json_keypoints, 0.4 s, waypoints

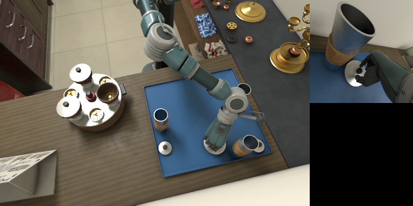R 735 -112 36, 0 0 -100, 65 -76 0, 17, tips 15 24 124, 15 69 125, 7 43 74, -10 40 66, -22 39 60. Base. Camera 825 -373 811, -41 12 -90, 37 93 -5
{"arm": {"points": [735.0, -112.1, 155.5, 723.1, -98.4, 35.5, 747.0, -126.4, 35.6], "thumb": [15.1, 24.5, 124.1], "index": [15.5, 69.1, 125.2], "middle": [6.6, 43.4, 73.8], "ring": [-10.1, 40.5, 66.4], "little": [-21.5, 38.6, 59.9]}, "base": [0.0, 0.0, 0.000]}

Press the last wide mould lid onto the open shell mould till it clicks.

{"arm": {"points": [734.9, -111.4, 153.1, 725.8, -101.1, 33.1, 744.0, -122.3, 33.2], "thumb": [15.2, 30.4, 124.1], "index": [15.6, 62.3, 125.2], "middle": [6.6, 43.9, 73.7], "ring": [-10.2, 40.7, 66.0], "little": [-21.3, 38.6, 60.0]}}
